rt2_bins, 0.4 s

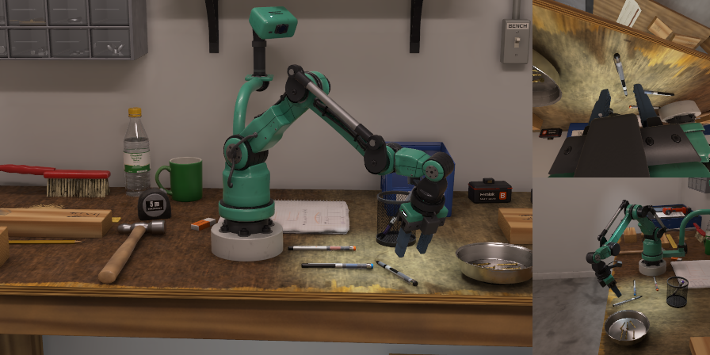R 311 -173 949, -19 37 -91, -89 -46 0, 34. Camera 168 -1687 1456, -7 97 -24, 100 7 -1

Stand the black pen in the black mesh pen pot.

0 127 130 118 128 128 128 140
